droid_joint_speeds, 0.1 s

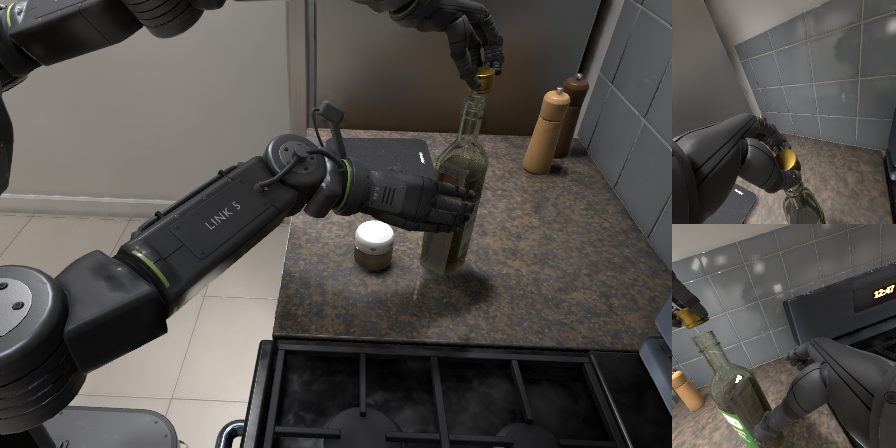R joints 86 21 -86 79 25 -46 135, 722 22 202, 49 72 -48, 85 -52 9, 81, tips 13 -11 103, 18 89 104, 3 90 105, -11 90 102, -24 88 86. L joints 113 -1 -113 28 80 -64 88, 778 102 323, 45 -20 -87, -66 -73 -17, 27, tips 13 -20 105, 18 -59 105, 4 -60 105, -10 -53 102, -24 -55 92. Torso joints 738. Camera 612 -521 570, -1 78 -62, 100 4 2

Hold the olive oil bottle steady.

[-0.32, -0.05, 0.20, -0.08, -0.39, 0.13, 0.29, 0.00, 0.000, 0.000, 0.000, 0.000, 0.000, 0.000, 0.000, 0.000, 0.000, 0.000, 0.000, 0.000, 0.000, 0.000, 0.000, 0.00, -0.01, 0.00, -0.02, 0.01, 0.00, -0.01, 0.85, 0.000, 0.000, 0.000, 0.000, 0.000, 0.000, 0.000, 0.000, 0.000, 0.000, 0.000, 0.000, 0.000, 0.000, 0.000, 0.000]
